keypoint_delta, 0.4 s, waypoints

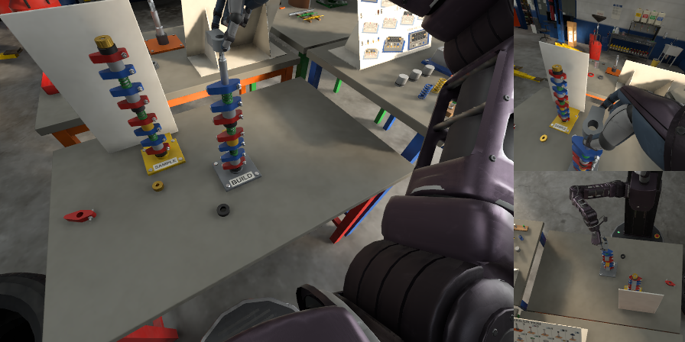R -68 162 436, -46 86 -21, -42 0 91, 30, tips 12 10 104, 12 67 105, 5 37 53, -9 36 47, -18 35 43. Base. Head -28 52. Camera 1265, 0 79 61, 100 0 0

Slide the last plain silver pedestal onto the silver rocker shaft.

R499519499492499515506499488t501522496i502477495m500500501r500499501l500500500 B500500500 E500500
